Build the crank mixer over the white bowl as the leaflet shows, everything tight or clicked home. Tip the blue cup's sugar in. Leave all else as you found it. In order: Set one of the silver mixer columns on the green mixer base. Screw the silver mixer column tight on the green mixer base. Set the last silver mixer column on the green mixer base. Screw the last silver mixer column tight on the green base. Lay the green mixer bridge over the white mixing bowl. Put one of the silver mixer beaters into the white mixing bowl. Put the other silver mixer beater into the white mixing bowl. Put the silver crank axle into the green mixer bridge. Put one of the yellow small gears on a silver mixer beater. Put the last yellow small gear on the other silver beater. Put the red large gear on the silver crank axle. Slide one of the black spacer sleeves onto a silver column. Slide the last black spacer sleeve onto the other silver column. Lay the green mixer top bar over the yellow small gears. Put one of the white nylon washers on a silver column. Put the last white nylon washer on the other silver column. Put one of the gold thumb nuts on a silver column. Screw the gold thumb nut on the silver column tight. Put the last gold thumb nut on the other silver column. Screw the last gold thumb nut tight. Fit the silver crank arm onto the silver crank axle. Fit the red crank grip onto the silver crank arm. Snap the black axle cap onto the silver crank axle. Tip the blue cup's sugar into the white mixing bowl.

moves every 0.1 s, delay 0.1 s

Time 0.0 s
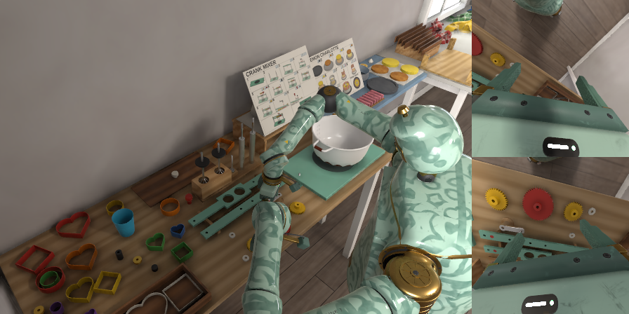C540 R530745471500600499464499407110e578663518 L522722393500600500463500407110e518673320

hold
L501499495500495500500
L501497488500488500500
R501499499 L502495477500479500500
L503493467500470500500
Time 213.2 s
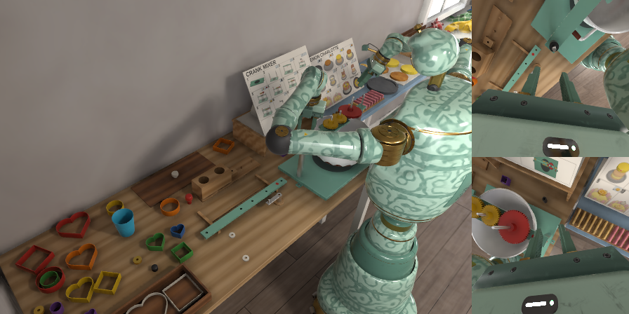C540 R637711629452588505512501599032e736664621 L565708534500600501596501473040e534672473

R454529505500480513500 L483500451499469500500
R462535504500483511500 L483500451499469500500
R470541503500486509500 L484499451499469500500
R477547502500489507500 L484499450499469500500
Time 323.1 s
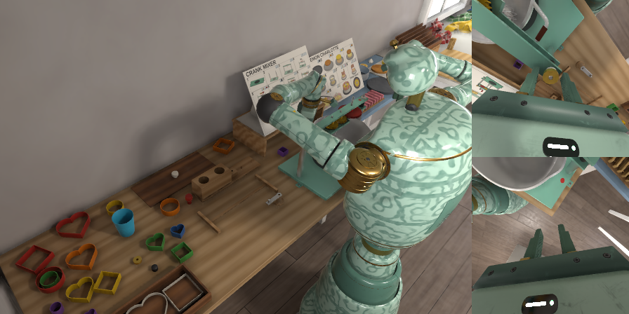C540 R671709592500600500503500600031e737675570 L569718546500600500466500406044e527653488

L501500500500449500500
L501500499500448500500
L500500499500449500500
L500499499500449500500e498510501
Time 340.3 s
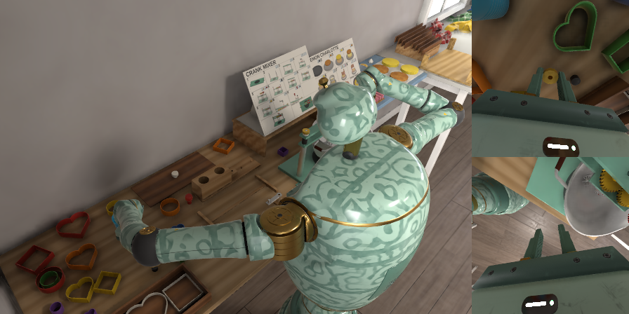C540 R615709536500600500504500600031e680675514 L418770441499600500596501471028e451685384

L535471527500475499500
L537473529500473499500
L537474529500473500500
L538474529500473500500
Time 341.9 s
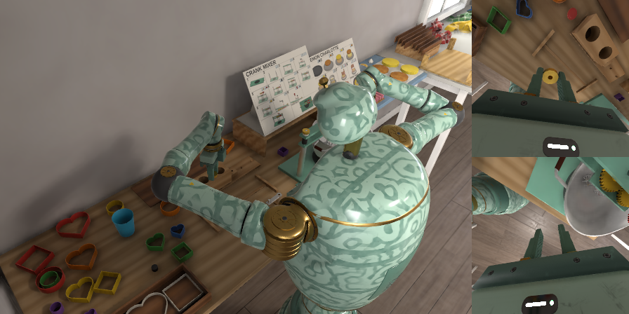C540 R615709536500600500504500600031e680675514 L482723491500600499524501597028e458668421

L537473528501473500500
L537473528500474500500
L537475528500474500500
L535476526501475500500
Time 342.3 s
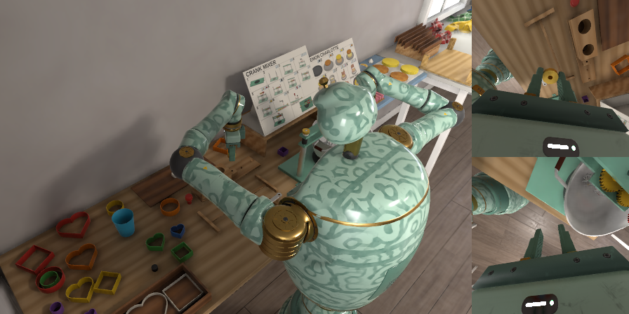C540 R615709536500600500504500600031e680675514 L496713502500600499488501599028e468663436

L530479522501478500500
L521484516501485500500
L514490510501491500500
L506495505501495500500
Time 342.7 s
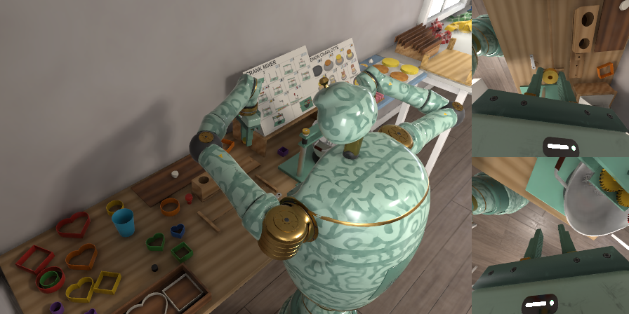C540 R615710536500600500504500600031e680675514 L510703512500600500455500589028e480659446

hold
hold
L500499499
hold
B500499500
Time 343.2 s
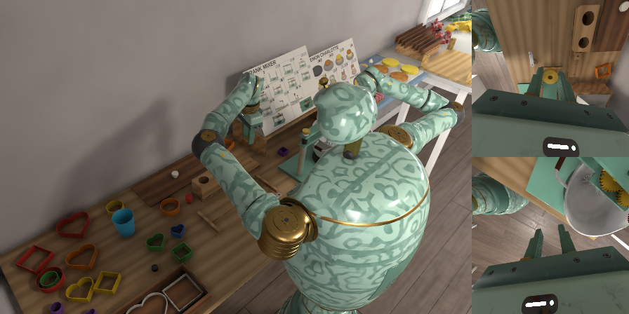C540 R615709536500600500504500600031e680675514 L511703513500600500453499588028e482658448

B500496500
B499492500
B499489500
B499487500
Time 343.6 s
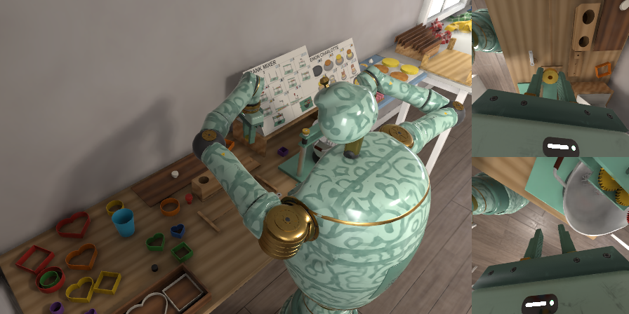C540 R616709537500600500504500600031e682675515 L512703514500600500453499588028e483658449

B498484501
B498481501
B498478500
B498475500
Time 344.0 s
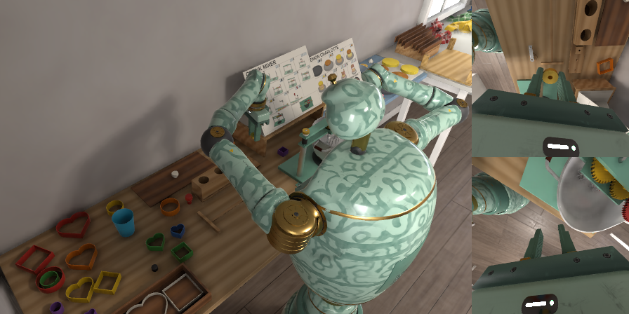C540 R622709542500600500504500600031e687675519 L518702518500600500453499588028e489658453

B498472501
B497469501
B497467500
B497465500
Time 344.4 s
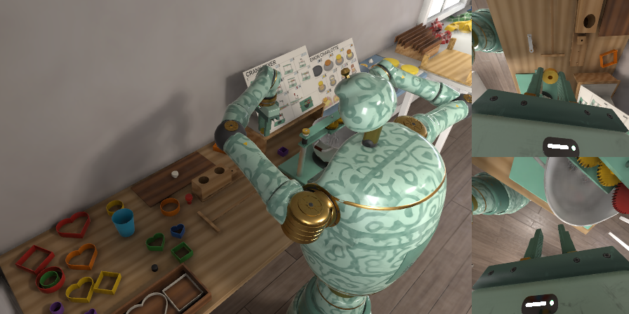C540 R630709548500600500504500600031e697675527 L526703525500600500453499588028e498658460

B497463501
B497461501
B496459501
B496458501
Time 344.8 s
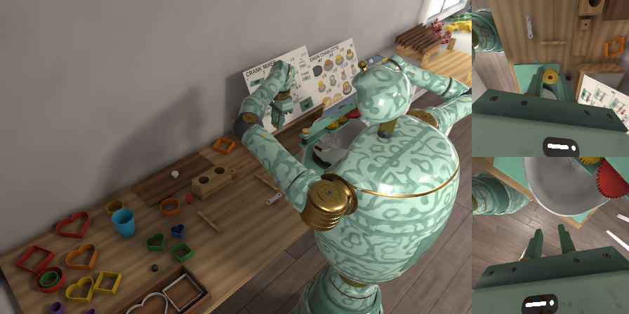C540 R644709560500600500504500600031e709675538 L540703536500600500452499588028e511658470

B496456501
B496455500
B496453500
B496452501
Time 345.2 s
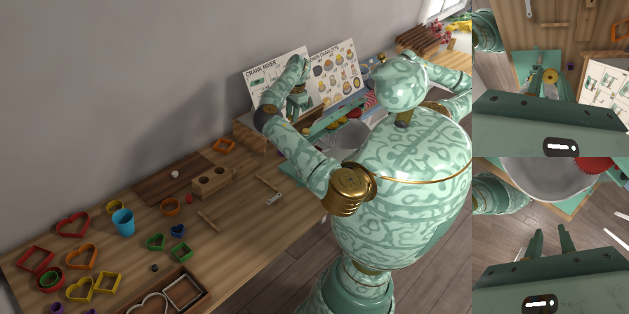C540 R659709572500600500503500600031e725675550 L555703548500600500452499588028e526658482

B496452501
B496451501
B495451501
B495451501
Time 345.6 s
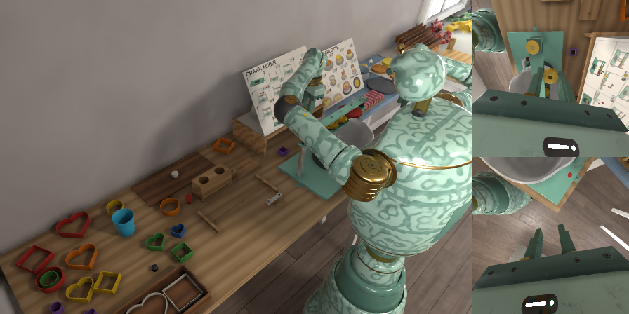C540 R674709584500600500503500600031e741675564 L570702560499600500452499588028e543658496

B496451501
B496450501
B496451501
B496452501
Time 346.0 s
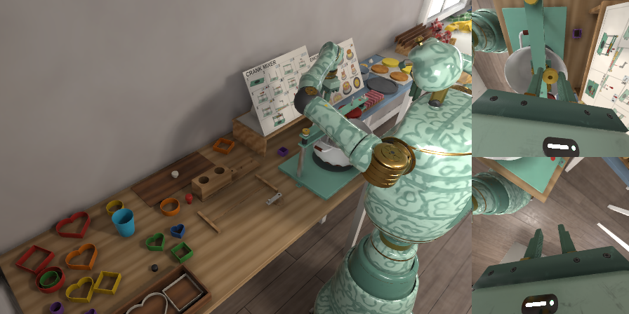C540 R690709597500600500503500600031e758675577 L587702573499600500452499588028e560658509

B495453501
B495453501
B496455500
B497456500
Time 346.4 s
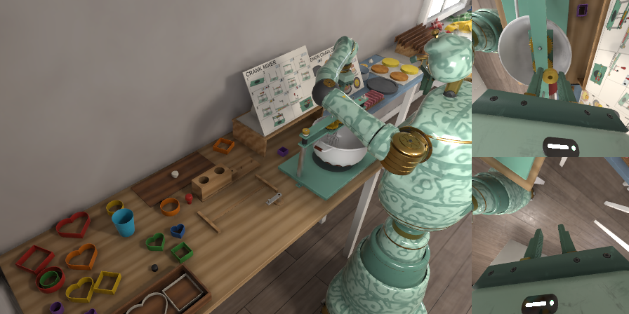C540 R709709612500600500503500600031e774675591 L605702588499600500451499587028e577658522

B497458501
B496460501
B496461501
B497463501
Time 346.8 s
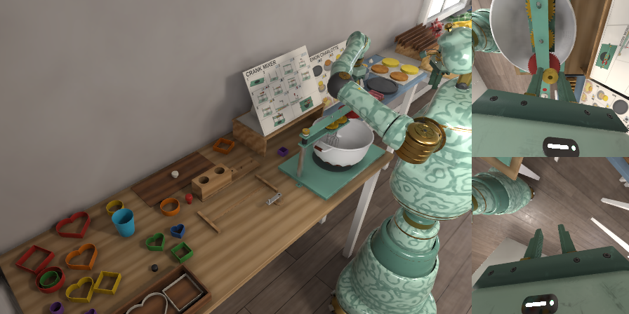C540 R723710625500600500502500600031e789675603 L620703600500600500451500587028e592658534

B497466500
B497468500
B497470501
B498472501
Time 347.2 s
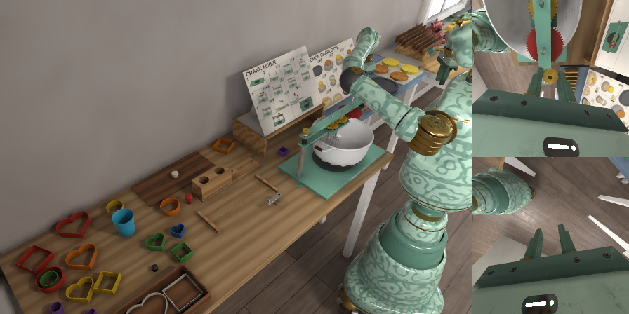C540 R735710635500600500502500600031e801675613 L632703609499600500451500587028e604658543

B498475500
B498478500
B498481500
B498484500
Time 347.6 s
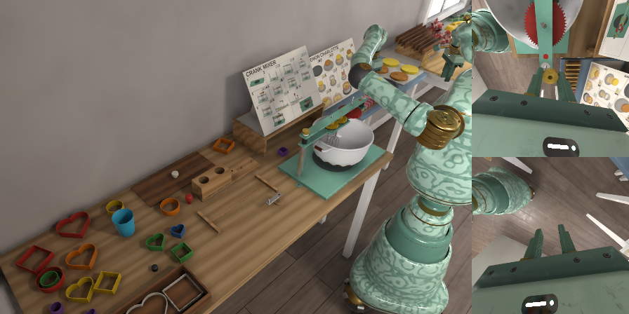C540 R744710642500600500502501600031e810675620 L640703617499600500451500587028e612658550

B499487501
B499490501
B499492500
hold
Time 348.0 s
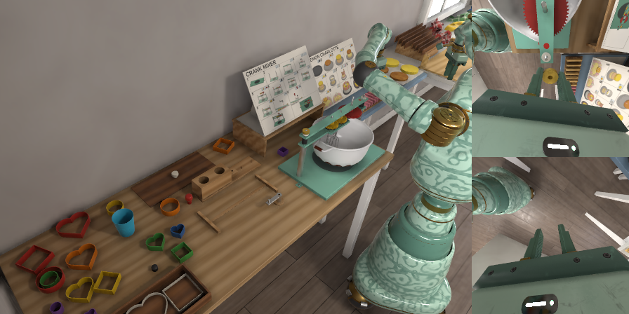C540 R748710646500600500502500600031e814675624 L645703620499600500451499587028e617658554

hold
hold
hold
hold
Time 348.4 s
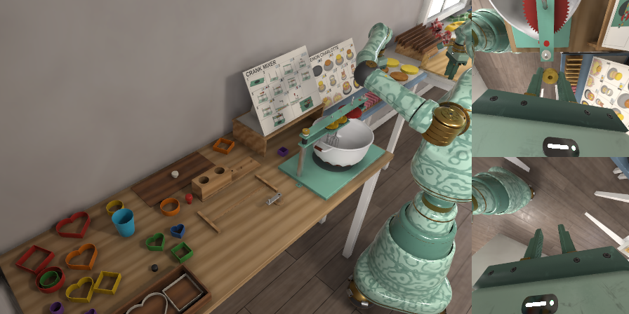C540 R749709646500600500502500600031e815675625 L646703621499600500451499587028e618658554

L502504500500496500500
L503509499500491500500
L504513499500488500500
L504516499500486499500
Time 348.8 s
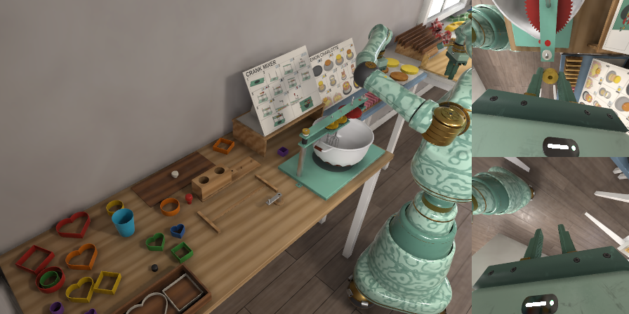C540 R749709646500600500502500600031e815675625 L646704621499600500447499585028e618660555

L504513499500488500500
L503508499500492500500
L501504499
hold
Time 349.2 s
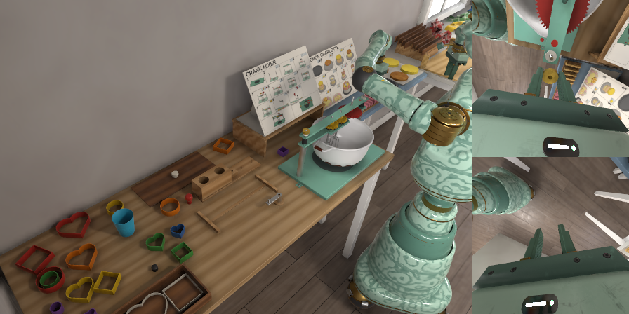C540 R749709646500600500502500600031e815675625 L648710620500600500432500573028e617664555

L500500500
hold
hold
hold
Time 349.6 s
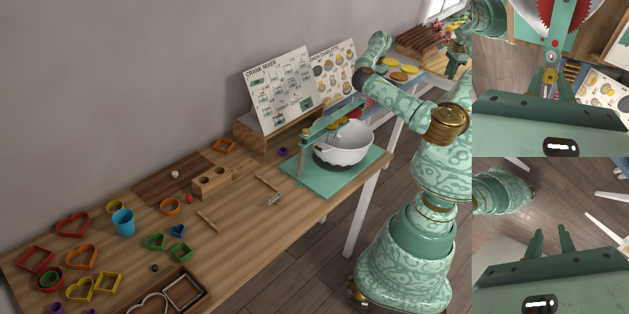C540 R749709646500600500502500600031e815675625 L648711621500600500431500573028e617665555

L500499499
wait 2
L497499495
L493500491
L491501489
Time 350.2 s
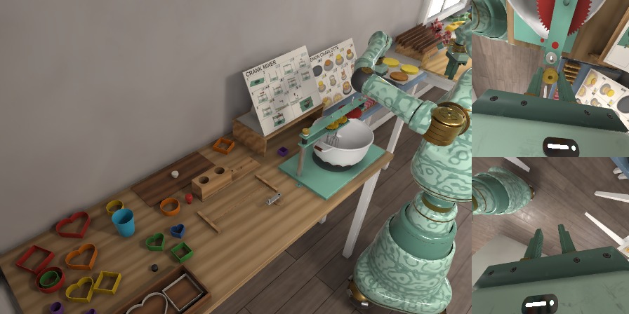C540 R749710646500600500502500600031e815675625 L647711619500600500431500573028e616665555

L491503490
L495505493
L498505497
L500503499
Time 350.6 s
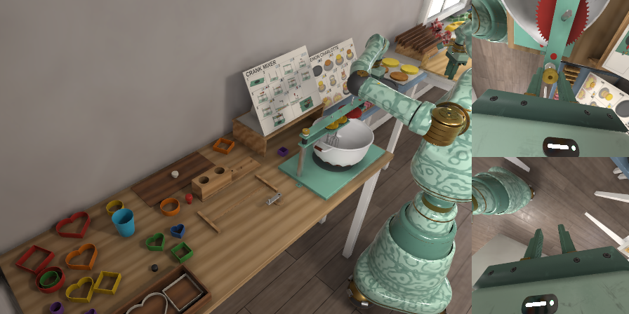C540 R749709646500600500502500600031e815675625 L644712616500600500431500573028e612666551

hold
hold
hold
L500502499
L500504499
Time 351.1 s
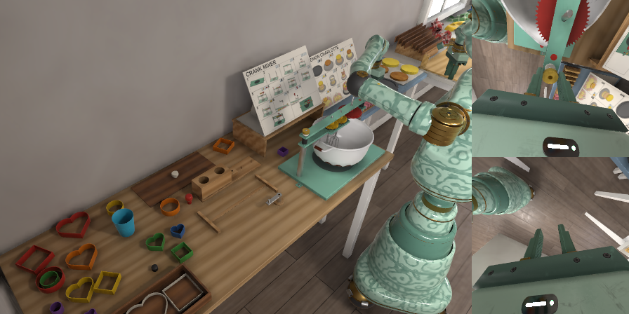C540 R749709646500600500502500600031e815675625 L644713616500600500431500573028e612667551

L500504499
L500503500
hold
L500500499
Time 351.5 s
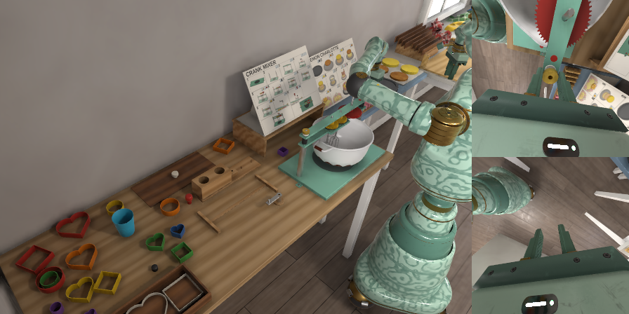C540 R749710646500600500502500600031e815675625 L644715616500600500431500573028e612668551

hold
hold
L500503499
L500506499
L500505499
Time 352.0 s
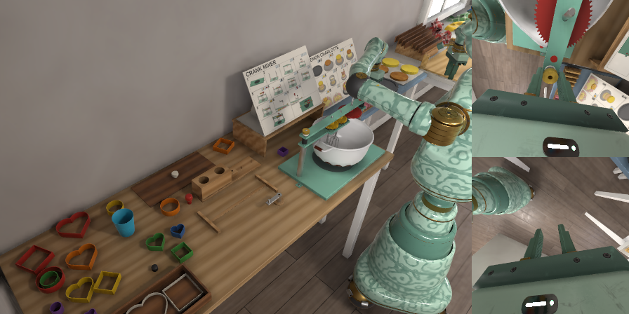C540 R749709646500600500502500600031e815675625 L644716616500600500431500573028e612668551

hold
hold
L500501499500522500500
L500501499499545500500
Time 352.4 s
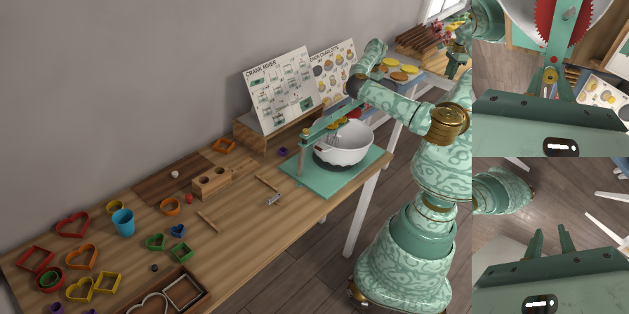C540 R749710646500600500502500600031e815675625 L644717616500600500435500576028e612669551

L500501499499552500500
L500501499500553500500
L500501498500553500500
L500501498499553500500
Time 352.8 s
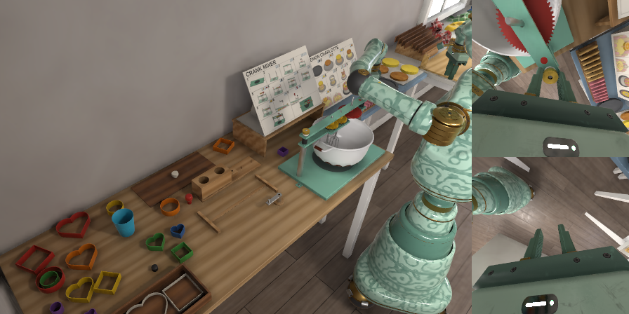C540 R749710646500600500502500600031e815675625 L644717616500600500498500600028e612665550

L500501498499553500500
L500501498500554500500e501496501
L500501498500554500500
L500501498500553500500
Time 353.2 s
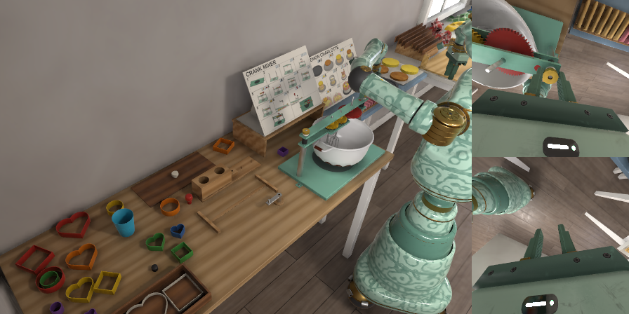C540 R749710646500600500502500600031e815675625 L644717616500600500578500563028e612661550

L500501498500553500500
L500500498499553501500
L500500498499553501500
L499500498500553500500
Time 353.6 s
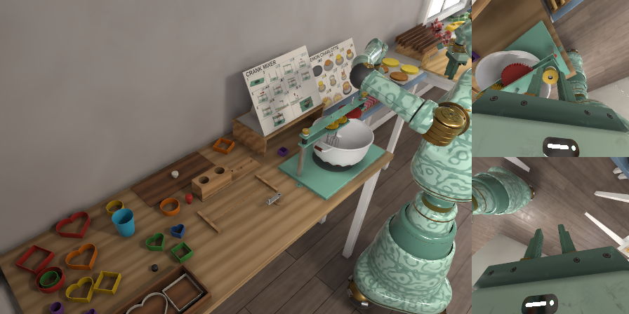C540 R749710646500600500502500600031e815675625 L644717616500600500600500497028e613658550

L499500498500553500500
L500500498499553500500
L500500499499553500500
L500500499499553500500
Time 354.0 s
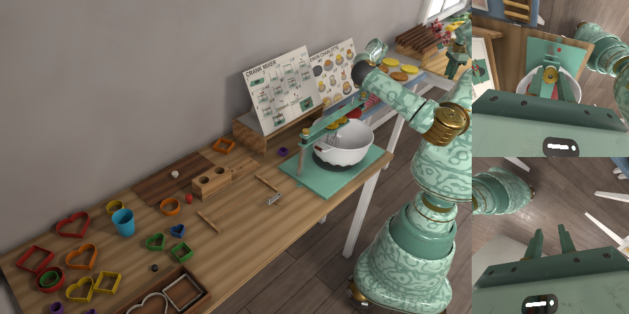C540 R749709646500600500502500600031e815675625 L644717616500600500567500426027e614655550

L500500498499553500500
L500500498499553500500
L500500498499553500500e500500500
L500500498499553500500
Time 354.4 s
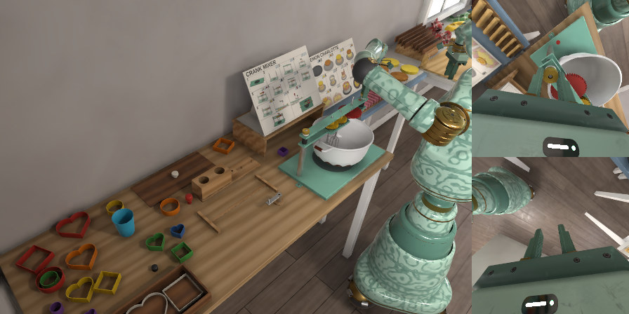C540 R749710646500600500502500600031e815675625 L644717616500600501481501402027e614653550

L500500498499552500500
L500500498499552500500
L500500498499553500500
L500500498499549500500
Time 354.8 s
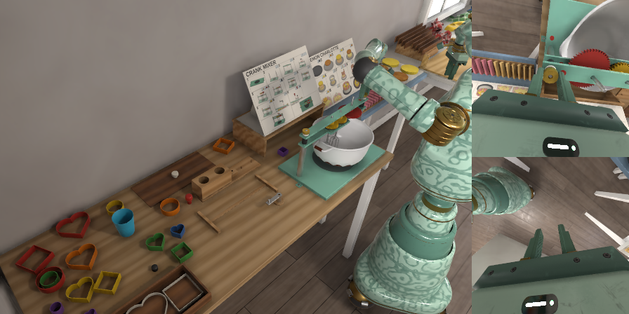C540 R749710646500600500502500600031e815675625 L644717616500600501416501446027e615652550

L500500497499530501500
hold
L499500497499501500500
hold
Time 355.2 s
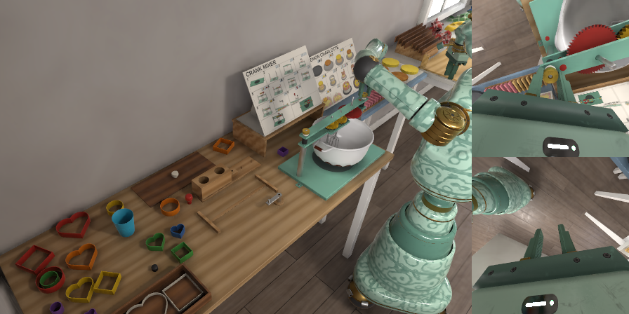C540 R749710646500600500502500600031e815675625 L644717616500600501402500480027e615651550

hold
L500500497499500500517
hold
hold
L500499500500499501500
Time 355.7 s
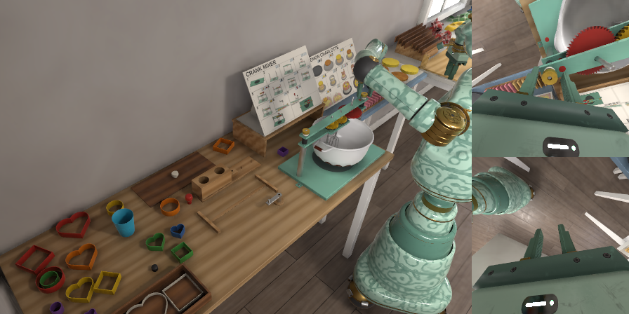C540 R749709646500600500502500600031e815675625 L644717615500600500402500481044e615652550

L500499501500496501500
L500500500500477500500
L500501499500457500500
L500501499500449500500
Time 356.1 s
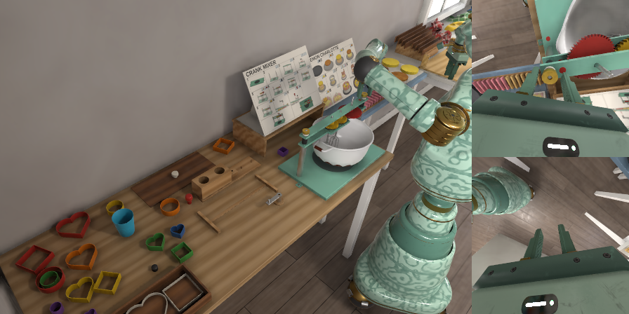C540 R749709646500600500502500600031e815675625 L644717616500600500410500457044e615652550

L500500500501448500500
L500499500501448500500
L500500499500448500500
L500500499500447500500
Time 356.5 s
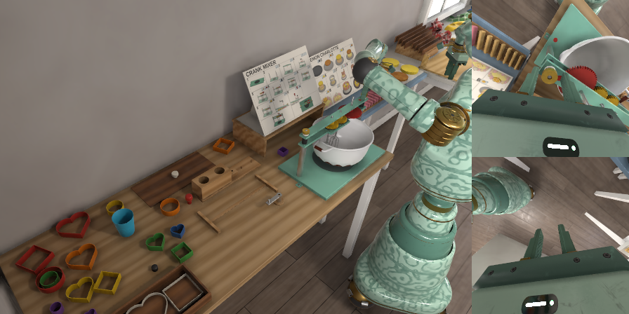C540 R749709646500600500502500600031e815675625 L644717616500600500468500405044e614653550

L500499500500447500500e498508500
L500499500500448500500
L500500500501448501500
L500500499501448501500
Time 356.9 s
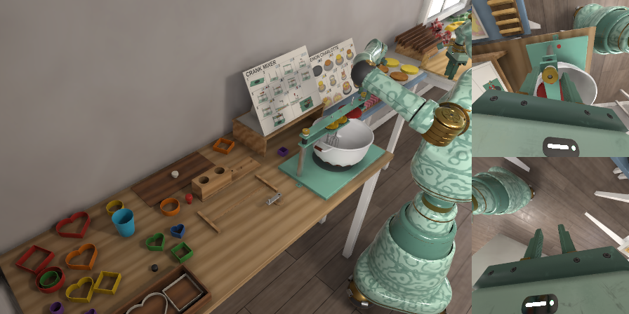C540 R749710646500600500502500600031e815675625 L644717616500600500537499407044e614655550

L501500499500448500500
L501500500500448500500
L500500500500448500500
L500500500500447500500
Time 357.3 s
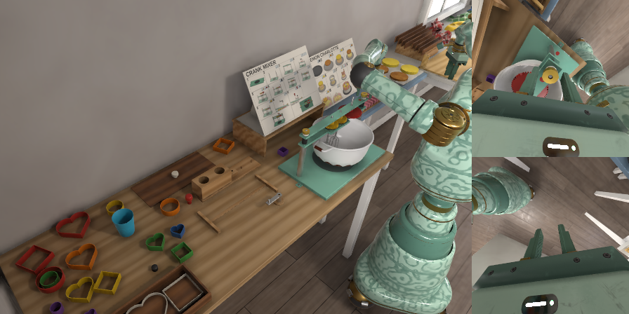C540 R749709646500600500502500600031e815675625 L644717616500600500596500472044e613657550

L500499499501447500500
L500499499501448500500
L500500500500448500500
L500500500500447500500
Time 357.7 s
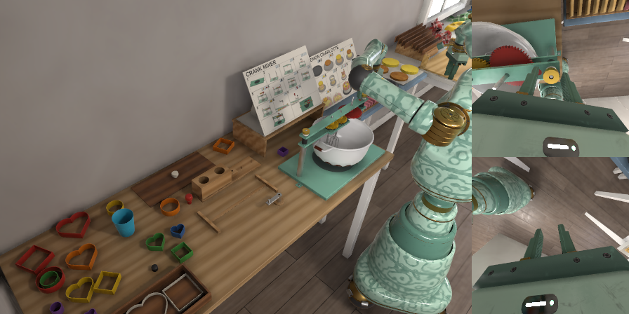C540 R749709646500600500502500600031e815675625 L644717616500600500587500550044e612660550

L500500500500448501500e500510502
L500499499500448500500
L500500499500448500500
L500500499500448500500
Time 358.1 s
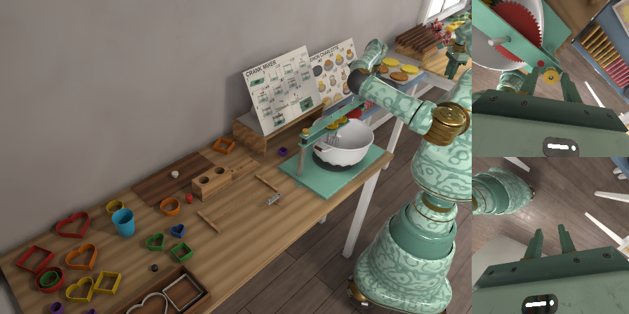C540 R749709646500600500502500600031e815674625 L644717616500600500533500594044e612664550

L501499500500448500500
L500500500500447500500
L500500500500447500500
L500500499500447500500
